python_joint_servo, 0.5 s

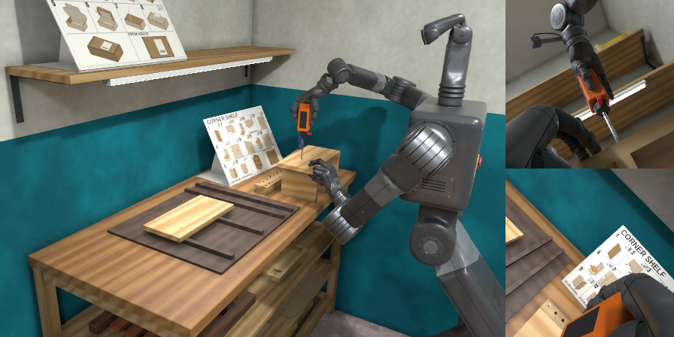R joints 100 54 -79 110 72 -78 47, 501 -213 316, 3 0 -100, 99 17 3, 36, tips 15 21 124, 21 72 126, 4 72 125, -12 69 122, -28 88 110. L joints 37 -7 -93 66 -94 -85 115, 439 -180 144, 98 -22 2, 2 -1 -100, 27, tips 15 -26 124, 24 -67 126, 6 -68 125, -10 -40 66, -22 -39 60. Torso joints 314. Base. Camera -105 1272 689, 45 -83 -34, -87 -49 3
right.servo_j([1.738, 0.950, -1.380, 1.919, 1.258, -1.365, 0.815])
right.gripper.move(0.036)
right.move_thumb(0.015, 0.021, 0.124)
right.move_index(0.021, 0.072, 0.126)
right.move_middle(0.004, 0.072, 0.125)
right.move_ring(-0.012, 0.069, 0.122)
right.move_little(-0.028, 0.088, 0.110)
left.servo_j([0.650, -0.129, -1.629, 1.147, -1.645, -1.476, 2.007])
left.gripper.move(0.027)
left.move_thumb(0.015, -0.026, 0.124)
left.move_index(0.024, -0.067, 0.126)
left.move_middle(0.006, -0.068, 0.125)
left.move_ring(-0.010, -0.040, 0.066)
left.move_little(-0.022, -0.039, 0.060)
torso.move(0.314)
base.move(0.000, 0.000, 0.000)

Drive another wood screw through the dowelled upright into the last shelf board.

right.servo_j([1.710, 0.957, -1.394, 1.933, 1.230, -1.346, 0.830])
right.gripper.move(0.021)
right.move_thumb(0.019, 0.047, 0.117)
right.move_index(0.020, 0.055, 0.121)
right.move_middle(0.004, 0.064, 0.122)
right.move_ring(-0.012, 0.064, 0.121)
right.move_little(-0.028, 0.089, 0.110)
left.servo_j([0.651, -0.131, -1.629, 1.144, -1.644, -1.474, 2.008])
left.gripper.move(0.026)
left.move_thumb(0.015, -0.027, 0.124)
left.move_little(-0.021, -0.039, 0.060)
